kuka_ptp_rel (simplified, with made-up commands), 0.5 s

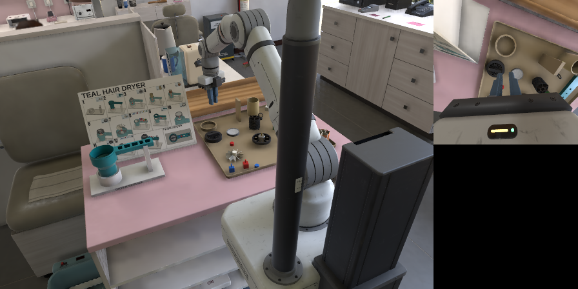R joints 0 45 74 0 62 -21, 710 1 158, -1 0 -100, 36 -93 -1, 14. Torso joints 562. Base. Camera -456 427 771, 78 -28 -56, -38 -92 -6

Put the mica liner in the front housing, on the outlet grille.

PTP_REL {A1 9.58, A2 7.94, A3 -13.50, A4 -0.09, A5 5.53, A6 -9.56}
